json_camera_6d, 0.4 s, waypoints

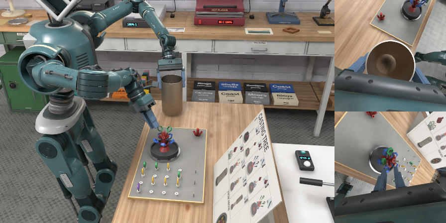R -52 52 1311, 47 86 20, 54 -10 -83, 20. L 22 -120 1579, 9 99 -5, -99 9 -11, 99. Base. Camera 866, -2 -85 -52
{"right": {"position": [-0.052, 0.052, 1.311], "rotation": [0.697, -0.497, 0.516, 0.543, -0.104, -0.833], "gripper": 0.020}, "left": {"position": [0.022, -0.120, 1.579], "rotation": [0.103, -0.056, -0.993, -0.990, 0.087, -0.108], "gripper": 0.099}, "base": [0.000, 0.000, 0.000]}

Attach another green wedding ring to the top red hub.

{"right": {"position": [-0.037, 0.098, 1.272], "rotation": [0.530, -0.566, 0.631, 0.755, -0.024, -0.655], "gripper": 0.020}, "left": {"position": [0.021, -0.122, 1.578], "rotation": [0.105, -0.057, -0.993, -0.990, 0.089, -0.110], "gripper": 0.086}, "base": [0.000, 0.000, 0.001]}
